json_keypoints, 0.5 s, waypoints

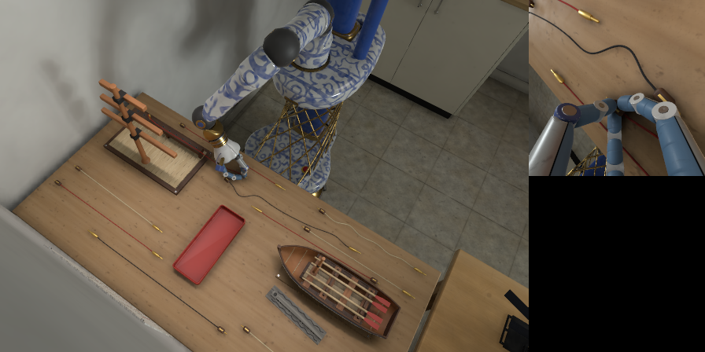R 538 38 14, 2 57 -82, -1 -82 -57, 7, tips 0 -9 144, 11 3 144, -12 3 144. Base. Camera 1037 387 1152, -42 -22 -88, -55 83 6
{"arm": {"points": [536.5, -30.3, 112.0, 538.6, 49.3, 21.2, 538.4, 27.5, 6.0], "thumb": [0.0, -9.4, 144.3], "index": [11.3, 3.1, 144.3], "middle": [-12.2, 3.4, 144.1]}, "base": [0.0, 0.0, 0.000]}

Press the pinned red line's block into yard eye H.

{"arm": {"points": [536.6, -29.5, 122.9, 538.5, 47.1, 30.0, 538.3, 30.7, 18.6], "thumb": [0.0, -0.6, 140.3], "index": [-6.7, -1.6, 134.4], "middle": [3.9, -2.2, 135.6]}}
